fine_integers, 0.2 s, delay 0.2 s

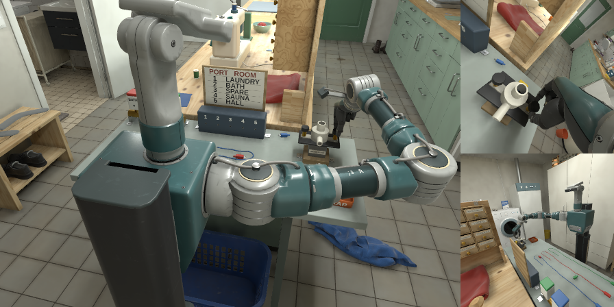R 594 -372 1007, 0 0 -100, 99 11 0, 14, tips 14 26 124, 16 66 125, 7 43 66, -9 40 59, -22 40 53. Base. Camera -380 -223 1558, 80 18 -58, 22 -97 0
59441,-37194,100715,20966,23377,49,1384,1384,2586,12437,1554,6622,12493,682,4318,6597,-945,4048,5899,-2171,4016,5327,0,0,0

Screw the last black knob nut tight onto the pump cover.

59501,-37129,100854,11087,29311,164,814,1479,2906,12386,1501,6430,12447,582,4315,7414,-1046,4049,6601,-2075,3915,5944,-3,0,5
